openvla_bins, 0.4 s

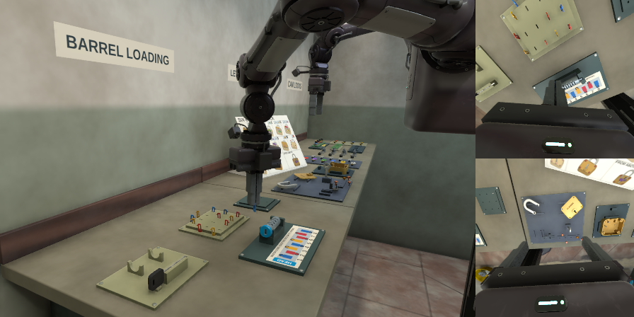R 292 -175 1146, -2 98 19, 43 -16 89, 110. L 36 93 702, -2 98 18, 88 -7 47, 1. Base. Camera 325, 3 -98 -19

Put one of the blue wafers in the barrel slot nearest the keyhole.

128 128 128 128 128 128 255 146 135 116 131 24 108 0 128 128 128
